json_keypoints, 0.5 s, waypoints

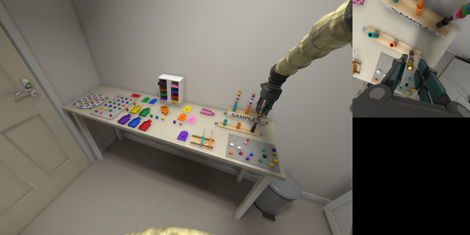R 871 -396 985, 1 0 -100, -9 -100 0, 28. Camera 136 12 1456, 78 11 -62, 14 -99 0
{"arm": {"points": [869.9, -396.4, 1105.0, 873.5, -372.0, 985.1, 869.4, -419.9, 984.9]}}

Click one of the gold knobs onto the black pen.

{"arm": {"points": [867.6, -394.3, 1105.4, 870.0, -383.9, 985.4, 868.3, -403.9, 985.4]}}
